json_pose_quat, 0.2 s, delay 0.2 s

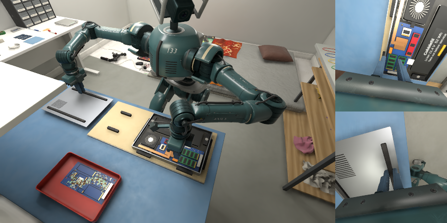R 422 -356 36, 0 0 -100, -97 -26 0, 11. L 422 325 94, 0 1 -100, -97 -26 0, 30. Base. Camera 688 481 637, -54 -42 -73, -62 78 0
{"right": {"position": [0.422, -0.356, 0.036], "rotation": [0.000, -0.794, 0.608, -0.001], "gripper": 0.011}, "left": {"position": [0.422, 0.325, 0.094], "rotation": [0.006, -0.794, 0.607, 0.003], "gripper": 0.030}, "base": [0.000, 0.000, 0.000]}

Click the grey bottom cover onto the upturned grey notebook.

{"right": {"position": [0.405, -0.289, 0.073], "rotation": [0.003, -0.793, 0.609, -0.001], "gripper": 0.000}}
